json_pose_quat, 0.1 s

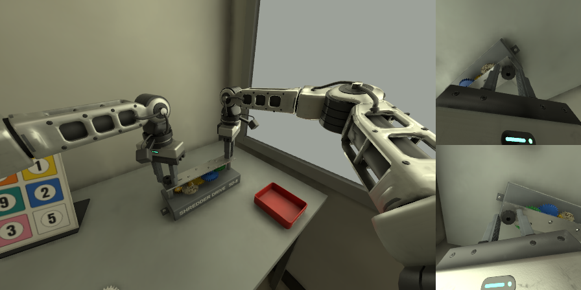R 537 -292 123, 0 0 -100, -67 74 0, 36. L 487 -52 123, 0 0 -100, 64 77 0, 36. Base. Camera 122 -40 412, 79 -39 -47, -44 -90 0
{"right": {"position": [0.537, -0.292, 0.123], "rotation": [0.001, -0.360, 0.933, 0.001], "gripper": 0.036}, "left": {"position": [0.487, -0.052, 0.123], "rotation": [0.001, 0.338, 0.941, 0.000], "gripper": 0.036}, "base": [0.000, 0.000, 0.000]}

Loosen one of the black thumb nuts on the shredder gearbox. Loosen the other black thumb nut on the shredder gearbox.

{"right": {"rotation": [0.001, -0.355, 0.935, 0.001]}, "left": {"position": [0.487, -0.053, 0.123], "rotation": [0.001, 0.346, 0.938, 0.000]}}
